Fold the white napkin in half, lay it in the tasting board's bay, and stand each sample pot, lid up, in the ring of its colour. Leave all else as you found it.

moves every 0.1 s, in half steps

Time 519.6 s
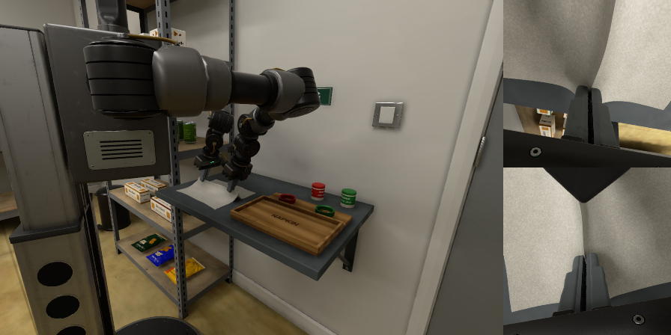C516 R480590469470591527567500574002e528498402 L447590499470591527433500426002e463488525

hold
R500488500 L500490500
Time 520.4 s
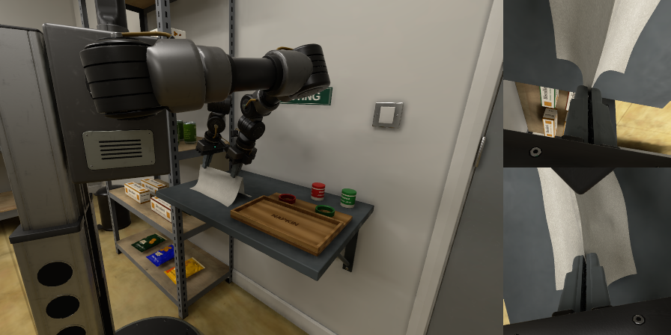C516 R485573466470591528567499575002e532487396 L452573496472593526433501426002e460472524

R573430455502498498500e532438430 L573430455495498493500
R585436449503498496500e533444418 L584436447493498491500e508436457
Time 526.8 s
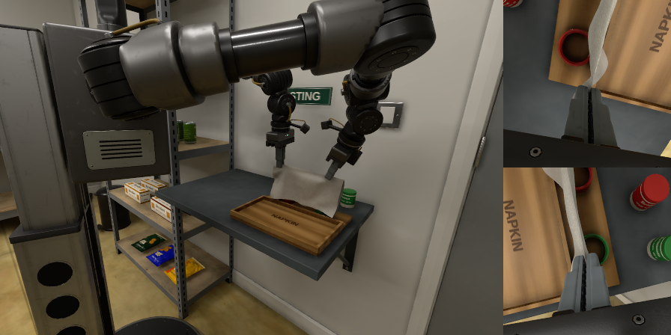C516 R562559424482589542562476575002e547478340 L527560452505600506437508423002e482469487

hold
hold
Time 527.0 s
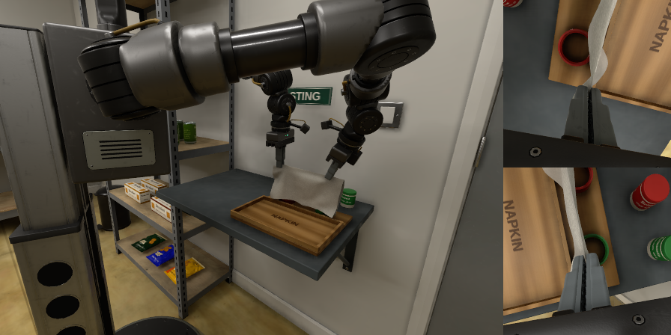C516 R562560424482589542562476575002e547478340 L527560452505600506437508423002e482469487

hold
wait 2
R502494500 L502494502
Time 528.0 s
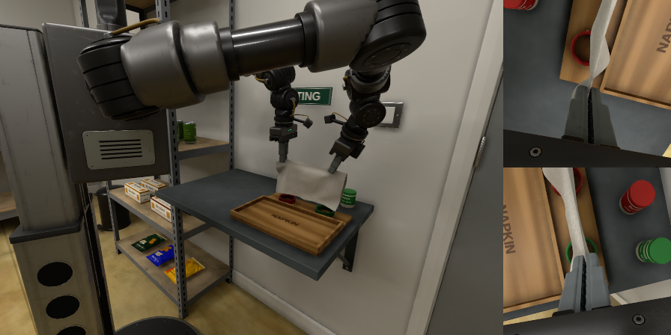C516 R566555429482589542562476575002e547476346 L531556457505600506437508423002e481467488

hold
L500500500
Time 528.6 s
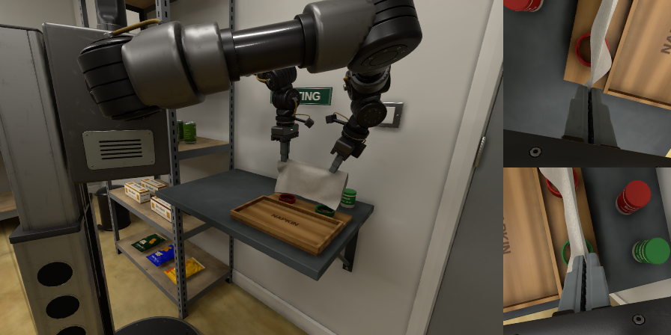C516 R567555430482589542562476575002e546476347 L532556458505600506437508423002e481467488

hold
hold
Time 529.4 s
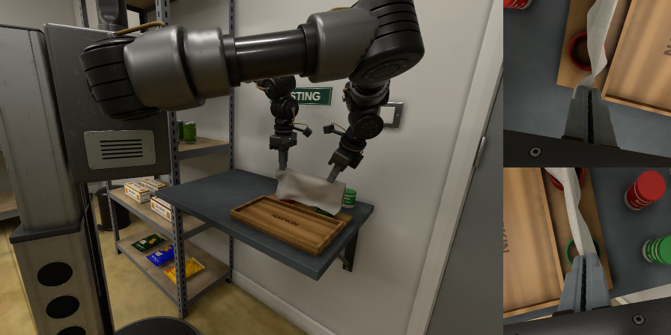C516 R564564427482589542562476575002e547481344 L530564456505600506437508423002e482472488

R455516444e497500433 L453516443
R453522443502498498500e495504431 L451520443
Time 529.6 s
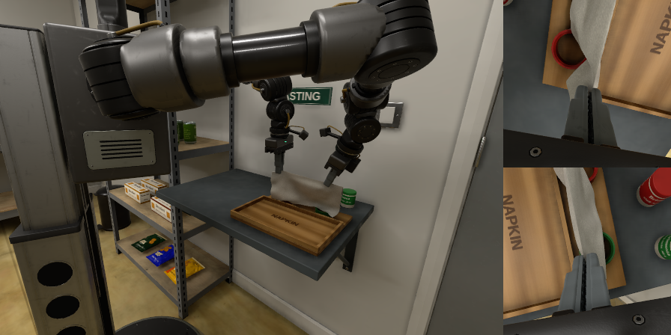C516 R560565422483589543562476575002e547481337 L525565450505600506437508423002e483473487

R456532448504498497500 L454532450502500498500
R458538450507500495500 L458540452e514520472
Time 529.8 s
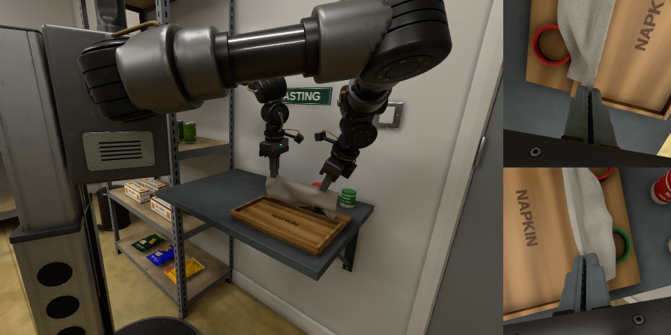C516 R556568416484588544561474575002e547482331 L521568445506600507437509423002e484474485

R460546450509500493500 L460548452504500499500e514522468
R462548453513500490500 L462548455504500497500
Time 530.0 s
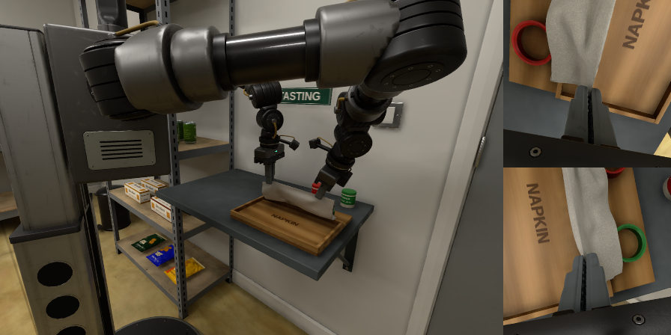C516 R552572412486587546560471574002e546485324 L517572440506600508437510423002e485476482

R464550455513500490500 L462552455504500497500
R464550455513500490500 L462552455504500497500
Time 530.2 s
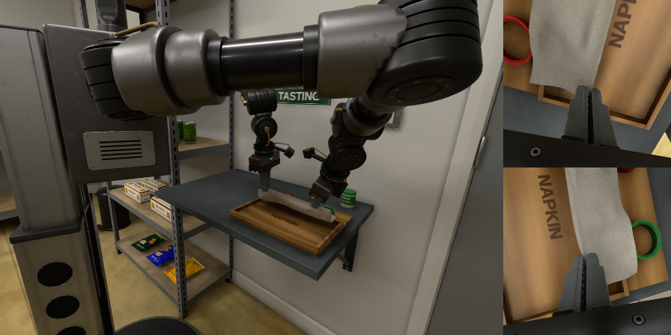C516 R548577407489586551559465573002e545490317 L513578435508599509437512423002e487480478

R463550457514500488500 L461552457504500497500
R464550455514500488500 L463552457504500497500
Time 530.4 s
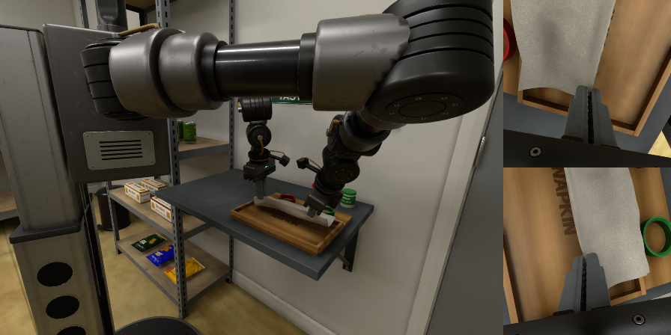C516 R545582403492584554558459571002e543495310 L510583431509599511437514423002e488484473

R467544459513500490500 L465548459504500497500
R471538464511500491500 L469540464
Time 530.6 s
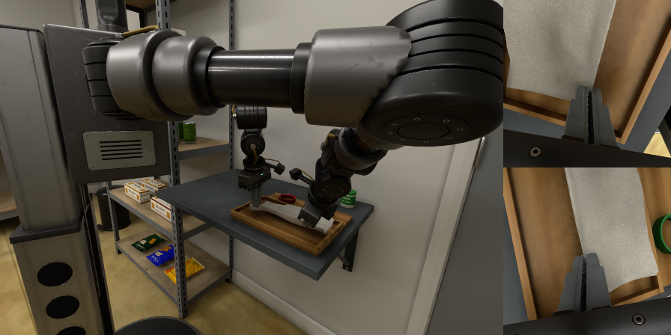C516 R541587398495581558556454569002e540499304 L506588427510599513438516423002e490488468

R481524477507500493500 L481524479502500498500
R491512489504500497500 L491512491
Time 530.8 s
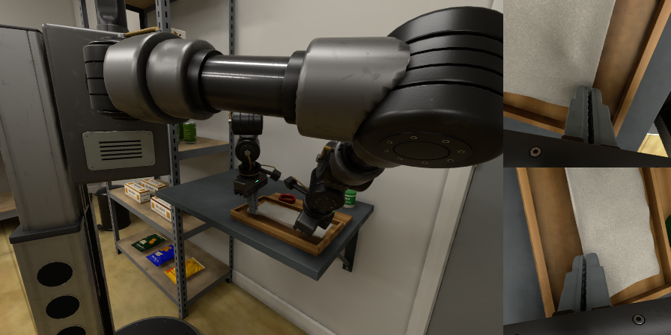C516 R539590395497580560555451568002e538502300 L504591424510599513438517424002e490490465

R498502500 L498504500
hold
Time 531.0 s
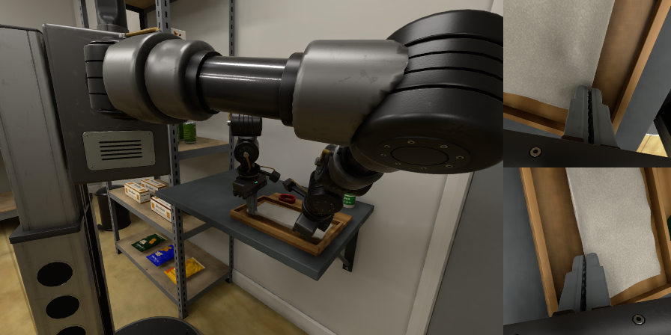C516 R539590395497579561555450567002e538503299 L504591423511599514438517424002e490491465

R500500500
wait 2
R500500500500500500522 L500500502500500500522
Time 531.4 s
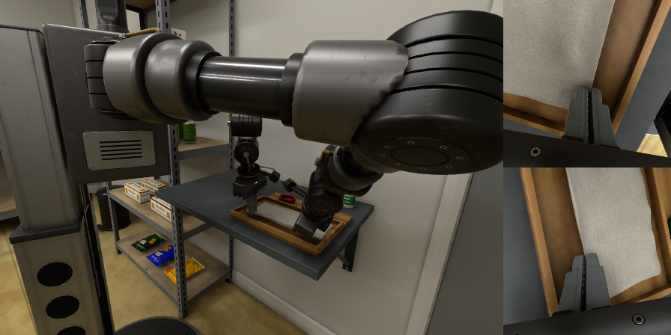C516 R539590395497579561555450567002e538503299 L504591423510599514438517424002e490491465

hold
hold
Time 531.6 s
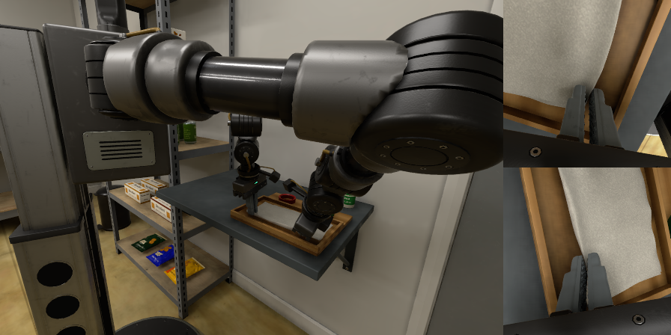C516 R539590395497579561555450567012e538503299 L504591424510599514438517424014e490491465

hold
hold
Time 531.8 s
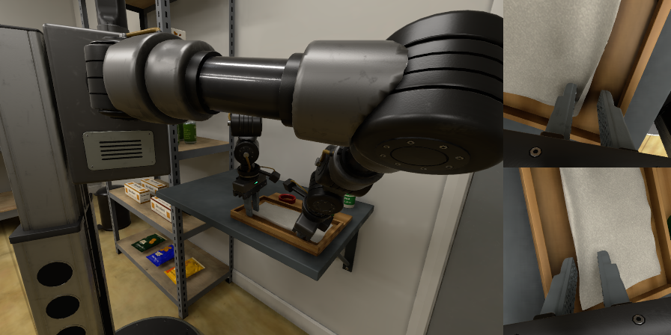C516 R539590395497579561555450567024e538503299 L504591424510599514438517424024e490491465

hold
R499492496 L496492497
R497480490e495484491 L493478493
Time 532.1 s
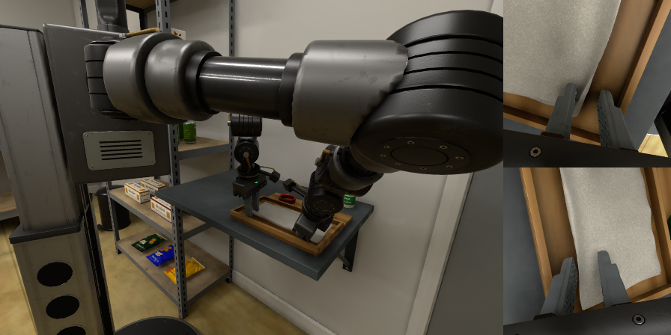C516 R539590395497579561555450567024e538503299 L504591424510599514438517424024e490490465

R499458480e487470474 L488456484
R500436470500502500500e479460461 L483432478
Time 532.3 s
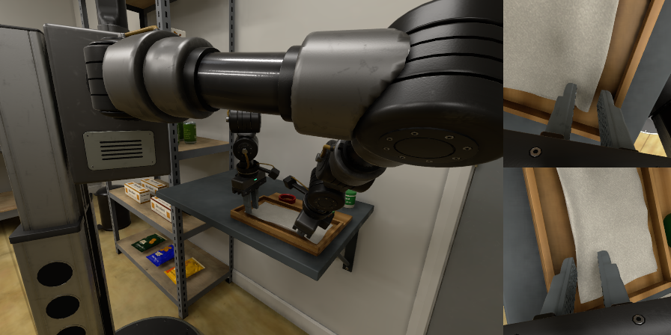C516 R539587393497579561555450567024e537500297 L503587422511599513438517424024e490488464

R509430481497508504516 L490424485498498498512
R527442508497518510500 L510434503497494494500e488434513
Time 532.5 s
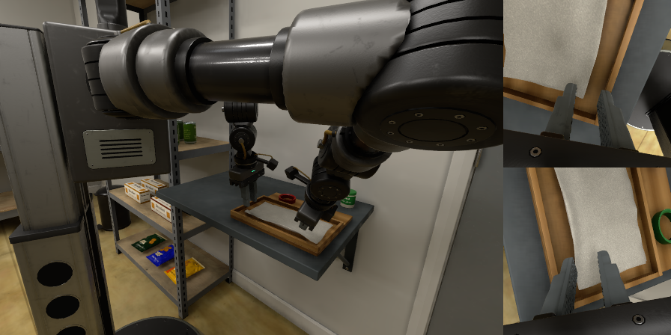C516 R539579390498579561556450566024e534496293 L501579420511598513438517423024e489482464

R549468545494530517537 L540460534493488491534e486446532
R567486573491538523500 L571482560490484487500e486468559
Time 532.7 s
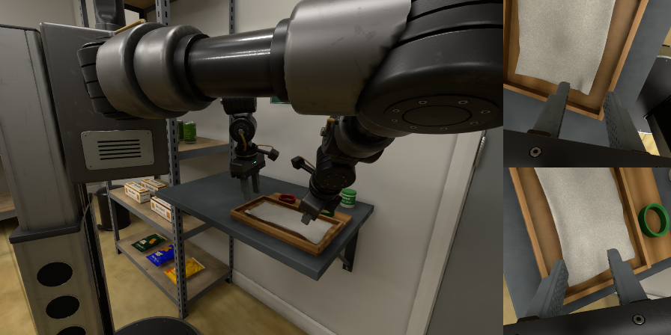C516 R543576393500580560565455561051e536494296 L504575422514598512441518421045e488476466

R574496593491544525525 L589494576488482484530
R576498595493546523500e545484615 L592500581488482484500
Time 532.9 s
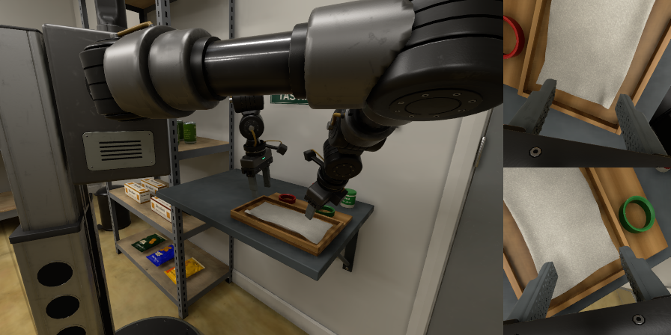C516 R549575400500582558574461555068e541492306 L511574428517598510446518418064e487475474

R574498593493548521503 L590500581486480484506
R576496593493548521500 L590500579486480484500
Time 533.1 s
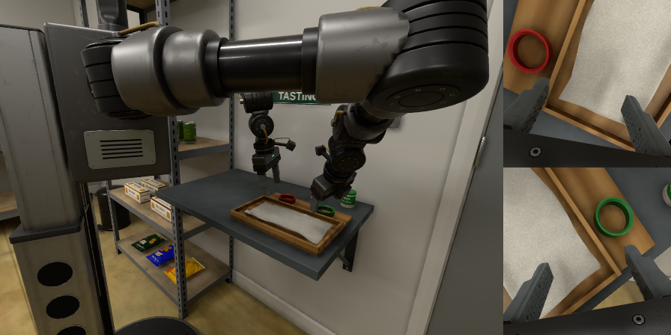C516 R556575409502583556584469543078e545490318 L520574436521597507452517414078e485476482

R576500593495548522500 L592502581486480484500
R576500595495548520500 L594502581486482484500
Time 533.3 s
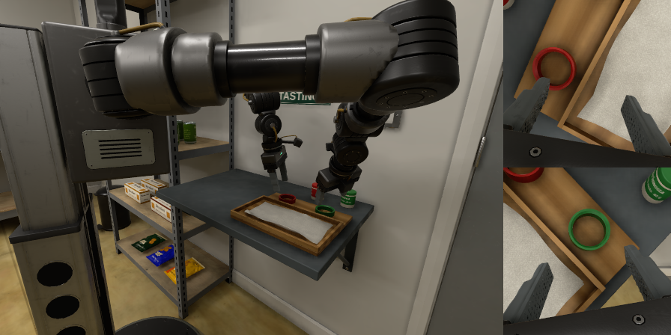C516 R565575421505585552594478526078e548491329 L531574445527596503461514409078e484478489

R576500593495550520500 L594502581484482484500
R576498593496550518500e502504623 L592500581484482484500
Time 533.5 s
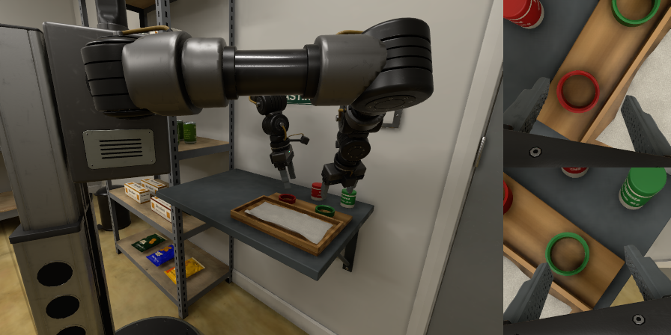C516 R573575430508586550598485510078e549492341 L540575453532595500467511406078e482481495

R575498591498550518500 L588500580484482486500e487526541
R576496593498550516500 L590500581484480486500
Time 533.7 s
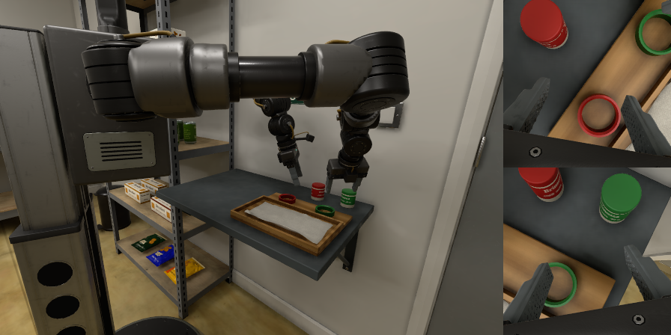C516 R580575439511588547599492493078e548493353 L549575462537593497473508404078e480484499

R570498584498544514500 L585498572484482486500
R554502564499534510500 L567502557487486488500
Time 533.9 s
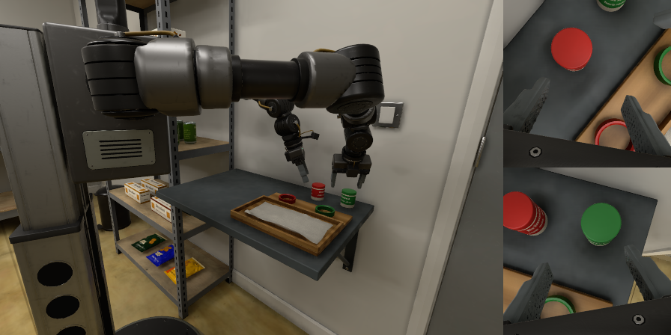C516 R587574448513589545597497478078e546494366 L557575469541591495480503402078e480487502

R535500541499524506500 L547500539491492491500
R518498518 L524498517
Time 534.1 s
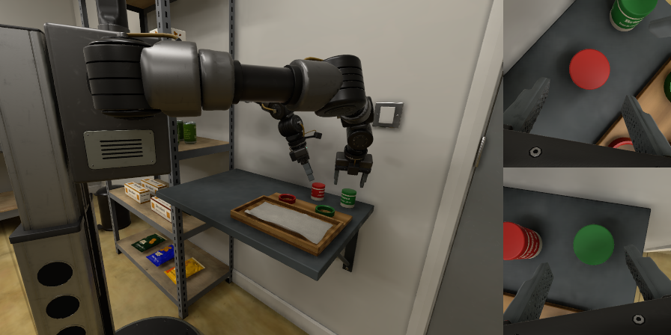C516 R591574453514589543595500469078e543496375 L563575474544590493483501401078e480489502

R506500503500504500500 L508498503498498498500
hold
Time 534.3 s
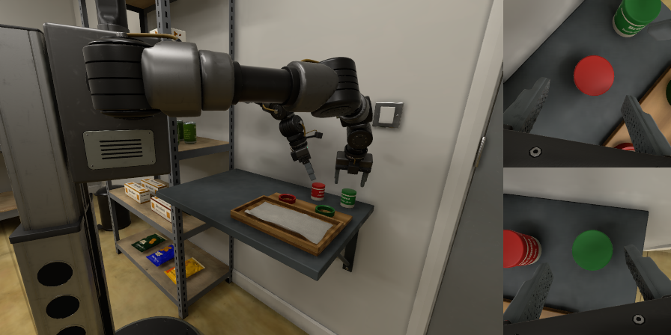C516 R592574454514589543595500468078e543496377 L564575475545589493484500401078e480489503

L500500498
hold
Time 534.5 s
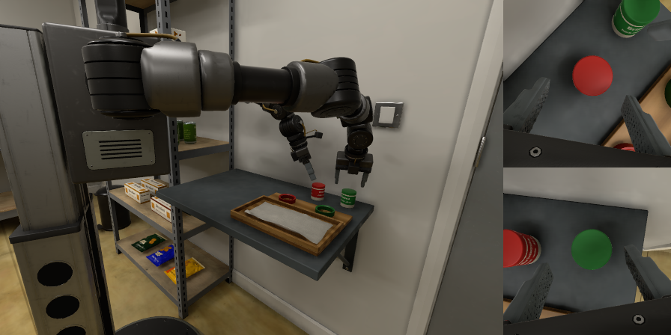C516 R592574454515589543595500467078e543497377 L564575474545589493484500401078e480490503

hold
R506516501 L509518495
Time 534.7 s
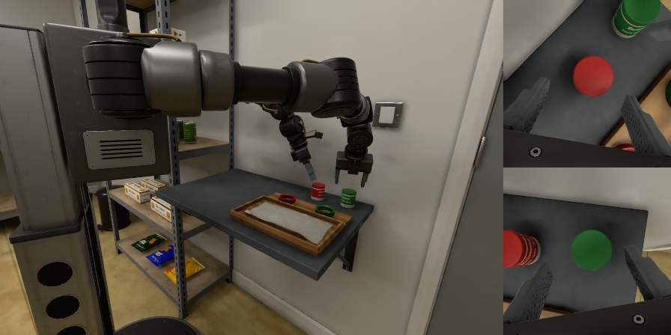C516 R592575454515589543595500467078e543497377 L564575475545589493484500401078e480490503

R514534502 L519538490
R517556512 L528558488
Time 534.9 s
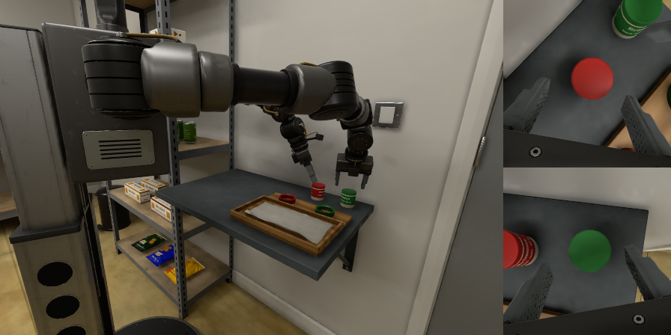C516 R593577454515589543595500467078e542499379 L565578474545589493484500401078e481492500

R515566522 L532566488
R509560525 L527556492
